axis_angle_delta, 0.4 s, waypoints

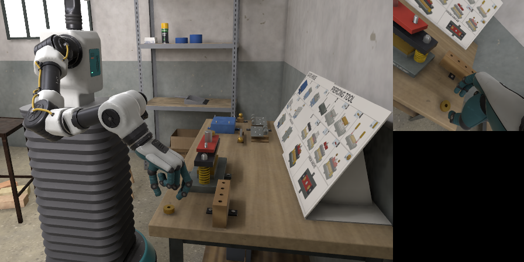R 527 -559 60, 0 0 -100, 100 0 0, 39, tips 15 20 124, 24 74 125, 6 74 125, -10 41 66, -22 40 59. Base. Camera 705 -1207 411, -16 95 -28, 99 17 -1

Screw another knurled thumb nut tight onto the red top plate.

position: -0.4 0.4 -4.4; rotation: -1.00 -0.01 -0.06 0.4; gripper: 3.8; thumb: 0.0 0.0 0.0; index: 0.0 0.0 0.0; middle: 0.0 0.0 0.0; ring: 0.0 0.0 0.1; little: 0.0 0.0 0.0
base: 0.0 0.0 0.0
